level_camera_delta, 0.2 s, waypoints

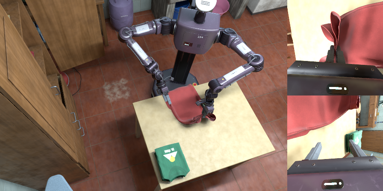R 226 1569 767, 39 63 -67, 19 -76 -62, 80. L 479 1585 662, -6 93 -36, -27 33 91, 6. Base. Camera 2505, 3 89 46, 100 -3 0

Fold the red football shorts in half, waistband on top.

R501501498500500501500 L501501498501500500498 B492496500
